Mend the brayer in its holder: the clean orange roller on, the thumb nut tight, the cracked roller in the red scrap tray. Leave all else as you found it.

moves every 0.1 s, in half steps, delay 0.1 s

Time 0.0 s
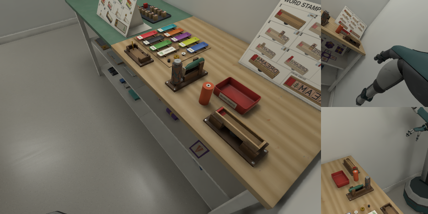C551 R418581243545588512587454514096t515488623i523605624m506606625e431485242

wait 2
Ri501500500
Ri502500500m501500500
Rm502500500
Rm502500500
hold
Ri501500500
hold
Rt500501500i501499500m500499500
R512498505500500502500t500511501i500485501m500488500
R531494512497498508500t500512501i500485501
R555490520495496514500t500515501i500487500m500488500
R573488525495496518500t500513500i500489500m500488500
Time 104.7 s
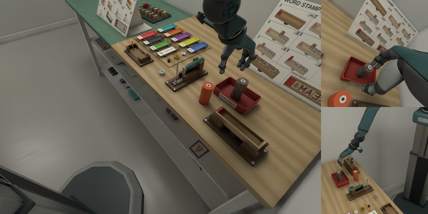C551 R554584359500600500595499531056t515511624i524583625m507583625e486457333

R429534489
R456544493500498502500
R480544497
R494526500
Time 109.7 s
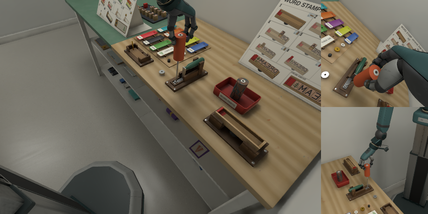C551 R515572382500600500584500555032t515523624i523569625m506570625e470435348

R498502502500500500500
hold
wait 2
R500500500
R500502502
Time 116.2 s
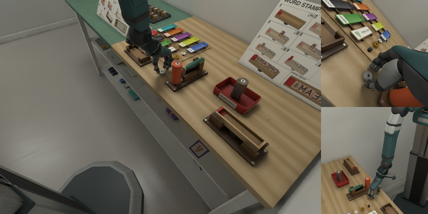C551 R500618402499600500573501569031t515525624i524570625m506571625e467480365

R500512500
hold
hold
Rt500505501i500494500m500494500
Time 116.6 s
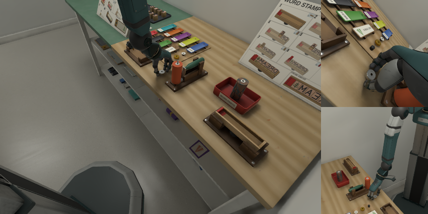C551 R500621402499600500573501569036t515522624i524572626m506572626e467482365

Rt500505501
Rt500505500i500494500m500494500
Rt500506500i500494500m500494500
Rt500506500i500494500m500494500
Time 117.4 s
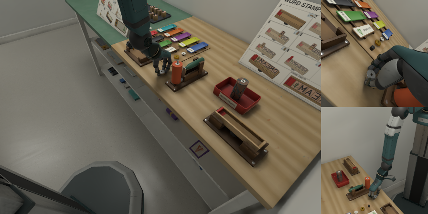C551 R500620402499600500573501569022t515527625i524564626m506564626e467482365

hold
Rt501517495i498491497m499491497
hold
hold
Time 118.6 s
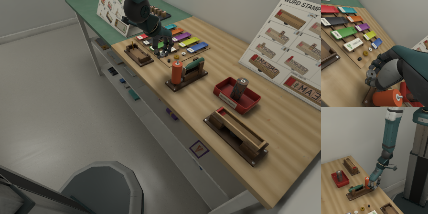C551 R500595401500600500573500569020t515529624i524564625m506563625e467459365

R542434447500514502500
R556466431498520502500
R556492431500518502500
R548506441500516500500
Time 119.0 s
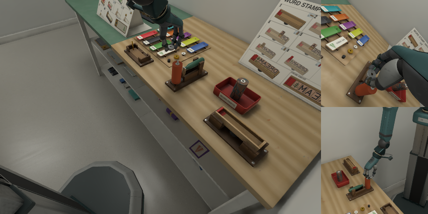C551 R509583390499600500580500560020t515529624i524564625m506563625e470445357

R531520460500510500500
R515526479
R506520492
R502508498500500500500
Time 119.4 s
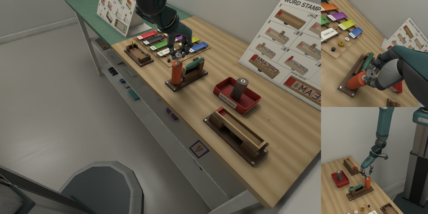C551 R515587383499600500584500555020t515529624i524564625m506563625e474448352

hold
R500500498
hold
hold
R500504500
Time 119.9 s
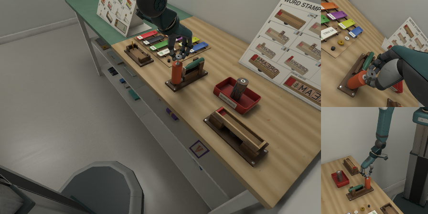C551 R515588383499600500584500554020t515529624i524564625m506563625e475450352

R500506500
R500508500
R500510500
R500510500
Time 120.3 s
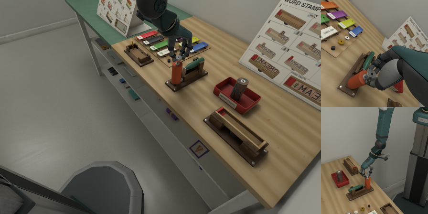C551 R515589383499600500584500554020t515529624i524564625m506563625e475451352

R500508500
R500508500
R500508500
hold
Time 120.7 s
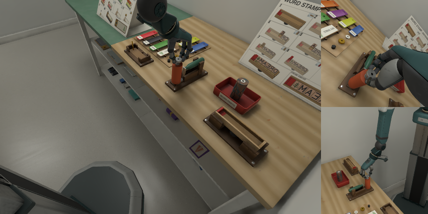C551 R515591383499600500584500554020t515529624i524564625m506563625e475453352

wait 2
Rt501508498i500496499m500497499
Rt500496500i502504500m498504500
Rt499495500i503504500
Rt497496500i504502500m501505500
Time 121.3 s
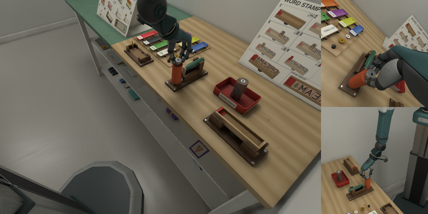C551 R515591383500600500584500554022t515528624i524564625m505564626e476453352

Rt494499500i506498500m505504500
Rt492501500i506496500m507503500
Rt494503500i504495500m506501500
Rt499508499i499494499m503496499
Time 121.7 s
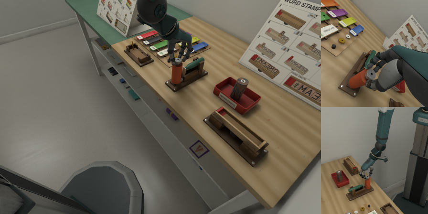C551 R515591383499600500584500554028t510525624i531565625m509570626e476453352

Rt504516497i495491498m500491498
Rt507520496i493489497m498488497
Rt510516497i495492498m498489497
R500500500i495493498m497489497
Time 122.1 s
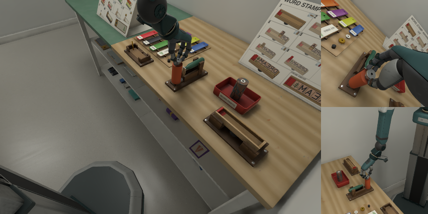C551 R515591383499600500584500555017t508531624i530560625m512566625e476453352

Rt510516496i495494498
Rt509517495i494493498m495490497
Rt509518494i494493497m495489497
Ri494493497m495489497
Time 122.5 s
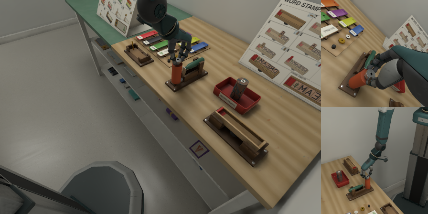C551 R515591383499600500584500555019t513529625i527562626m510564625e475453352

Rt507519494i494492497m496489497
Ri495491497m497489497
Rt504520494i496491497
Rt501500499i498501499m498500500
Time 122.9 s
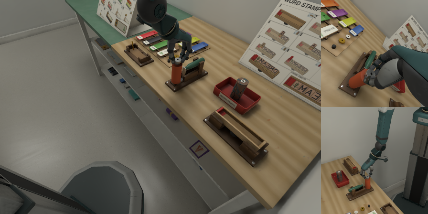C551 R515591383499600500584500555018t520529625i520565626m503560625e475453352

Rt501497499i500504499m496504500
Rt500496500i501504500
Rt497497500i504502500m499506500
R500500500t491497500i509498500m506507500
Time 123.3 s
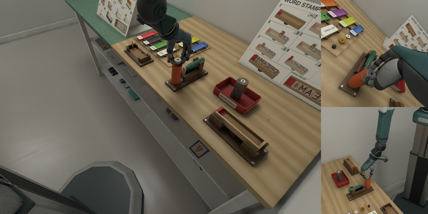C551 R515592383499600500584500555023t522527624i519568625m499561625e476453352

Rt487499500i511495500m511507500
Rt487501500i510493500m511505500
Rt493506500i504493500m507500500
Rt501513498i498491499m503493499
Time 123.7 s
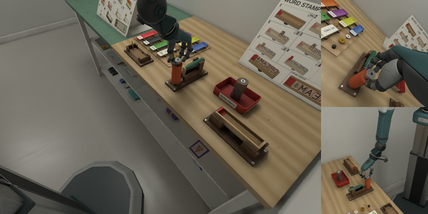C551 R515592383499600500584500555027t510525624i530565625m508569625e476453352

Rt506519496i494489497m500488497
Rt510517496i494491498m498488497
Ri495492498
Rt510516496i495493498m496490497
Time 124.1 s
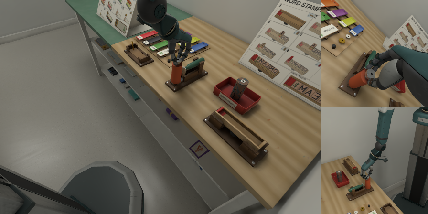C551 R515592383499600500584500555018t509530624i529561626m512565625e476453352

Rt509517495i494493497m496490497
Rt509517495i493493497m495490497
Rt508518494i493492497m496490497
Rt507519494i494491497m496489497
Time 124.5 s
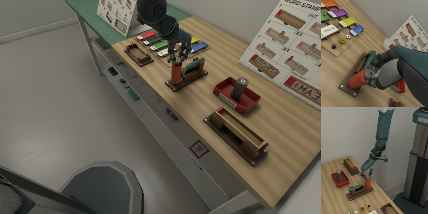C551 R515591383499600500584500555019t514529625i526564626m508563625e475453352

Rt506519494i495491497m497490497
Ri496490497m498490497
Rt502501499i497500499m497500500
Rt501498499i499502499m496503500
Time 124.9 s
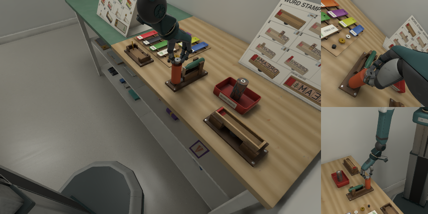C551 R515592383499600500584500555018t521529625i519566626m503559625e475453352

Rt501497499i501504499m496505500
Rt499497500i503503500m498505501
Rt494497500i507500500m503506500
Rt488498500i511496500m509507500
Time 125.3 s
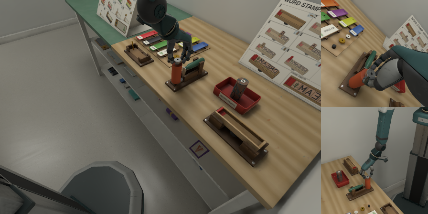C551 R515592383499600500584500555025t522526624i519569625m499563625e476453352

Rt486500500i511493500m511506500
Rt491503500i507493500m509502500
Rt498510499i500492499m504496499
Rt504518497i495490498m501490498
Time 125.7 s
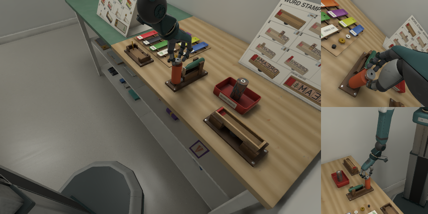C551 R515592383499600500584500555027t508525624i532564625m510570625e476453352

Rt506520496i493489497m499488497
Rt510516496i495492498m498489497
Ri495493498
Ri495493498m496490497
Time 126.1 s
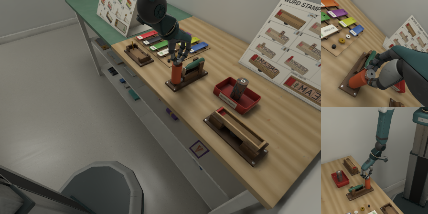C551 R515592383499600500584500554017t509530624i529560625m512565625e476453352

Rt509517495i494493497m495490497
Rt509518494i494493497m495489497
Ri493493497m495489497
Rt507519494i494492497m496489497
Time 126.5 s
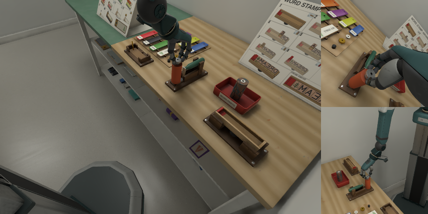C551 R515591383499600500584500555019t515529625i525563626m508563625e475453352

Ri495491497m498489497
Rt503520494m499490497
Rt501500499i498502499m497501500
Rt501497499i500505499m496504500
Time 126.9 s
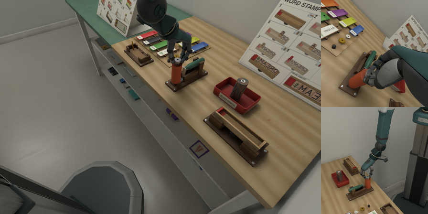C551 R515591383499600500584500555018t522529625i519565626m503558625e475453352

Rt500496500i501504500m497505501
Rt496497500i505501500m501506500
Rt490498500i509497500m506507500
Rt486500500i512494500m511507500
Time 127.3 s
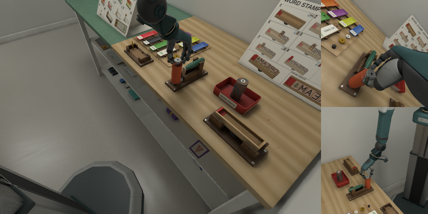C551 R515592383499600500584500555026t520525624i521569625m500564625e476453352

Rt488502500i509493500m510505500
Rt495507499i503493499m507499499
Rt502514498i497490498m502492498
Rt506519496i494489497m499488497
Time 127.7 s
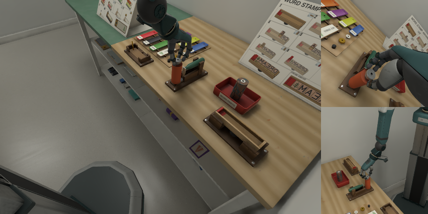C551 R515592383499600500584500555021t508528624i531561625m511568625e476453352

Rt510516497i494492499m498489498
Ri494493498m497490497
Rt510516496m497490497
Rt509517495i495492497m496490497
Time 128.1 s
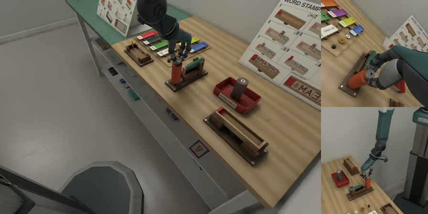C551 R515591383500600500584500555018t510529625i528561626m511564625e476453352

Rt508518494i494492497m495490497
Rt508518494i493492497m495489497
Rt507519494m496489497
Rt506520494i495491497m497489497
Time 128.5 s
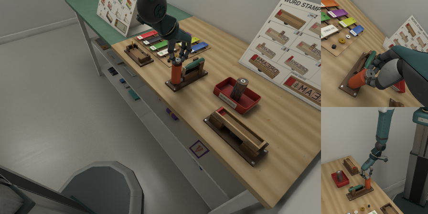C551 R515591383499600500584500555020t516529625i524564626m506562625e475453352

Ri496490497
Rt501501499i497501499m497500500
Rt500497499i500503499m496504500
Rt500496500i501504500m496505501
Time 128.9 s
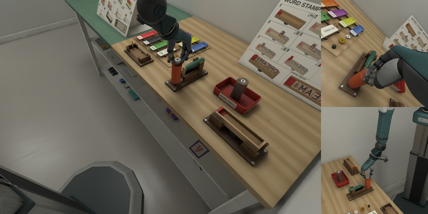C551 R515591383499600500584500555019t522528625i518567626m501559625e475453352

Rt498497500i504502500m499505501
Rt493497500i508499500m504506500
R500500500t487499500i511495500m510507500
Rt486501500i510493500m511506500
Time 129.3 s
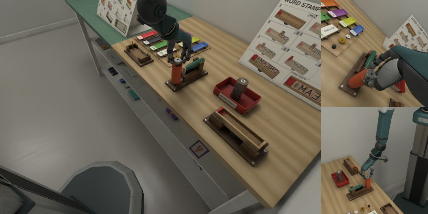C551 R515592383499600500584500555026t520525624i522569625m500564626e476453352

Rt492504500i505493500m508502500
Rt499511499i499492499m504495499
Rt505518497i495490498m500489498
Rt506519495i494490497m499488497
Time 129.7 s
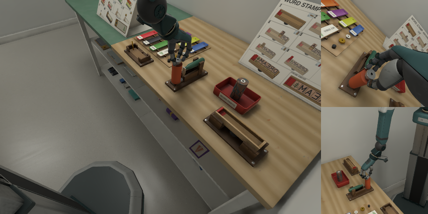C551 R515592383499600500584500555021t508528624i531561625m511568625e476453352

Rt510516496i495492498m498489497
Ri495493498m497490497
Rt510516495i494493497m496490496
Rt509517495i494493497m495489497
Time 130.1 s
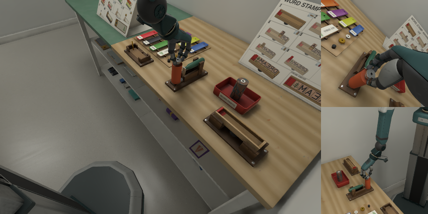C551 R515592383499600500584500555018t511529625i528561626m511565626e476453352

Rt509518494i494493496m495489496
Rt508519494i494492497m495489497
Rt507520494i494491497m497489497
Ri495490497m498490497
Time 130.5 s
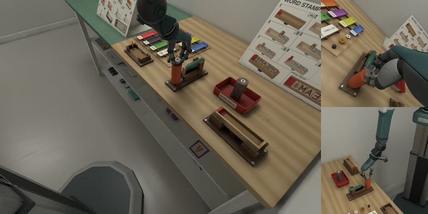C551 R515592383499600500584500555019t518529625i522565626m505560625e475453352

Ri497490497m499491497
Rt501499499i499502499m496502500
Rt501496500i501504500m496505501
Rt499496500i502504500m497506501
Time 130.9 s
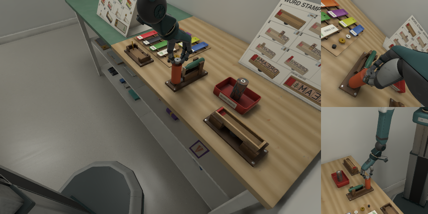C551 R515592383499600500584500555019t522528625i518567625m501558625e476453352

Rt495496500i506501500m502507500
Rt489498500i510497500m508507500
Rt486500500i511493500m511507500
Rt489503500i508493500m510504500
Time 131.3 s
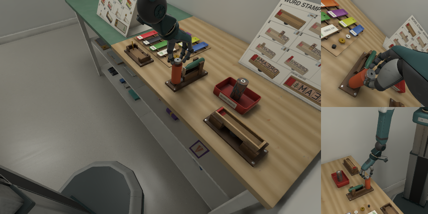C551 R515592383499600500584500555028t515524625i527568626m504567625e476453352

Rt496509499i501492499m505497499
Rt503516497i496490498m501491498
Rt507519495i494489497m499488497
Rt510516496i495492498m498489497
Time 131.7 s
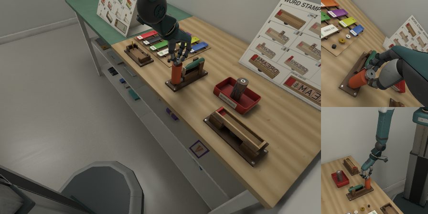C551 R515592383499600500584500555017t508530624i530560625m511566625e476453352

Ri495493498
Rt510516496i494493498m496490497
Rt509517495i494493497m495490497
Rt509518494i494493497m495490497
